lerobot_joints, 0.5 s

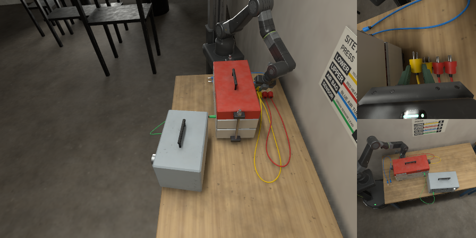R joints -10 58 60 -2 89 -151, 598 21 917, -45 -12 -89, 26 93 -26, 29. Torso joints 482. Base. Camera 1523 -561 1800, -68 5 -73, 19 98 -10
{"j1.pos": -10.1, "j2.pos": 58.4, "j3.pos": 60.0, "j4.pos": -2.1, "j5.pos": 89.0, "j6.pos": -150.6, "grip.pos": 27, "t1.pos": 481.8, "forward.pos": 0.0, "left.pos": 0.0, "turn_left.pos": 0.0}

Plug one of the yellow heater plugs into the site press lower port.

{"j1.pos": -12.7, "j2.pos": 38.1, "j3.pos": 80.2, "j4.pos": 6.1, "j5.pos": 77.7, "j6.pos": -128.0, "grip.pos": 0, "t1.pos": 481.8, "forward.pos": 0.0, "left.pos": 0.0, "turn_left.pos": 0.0}
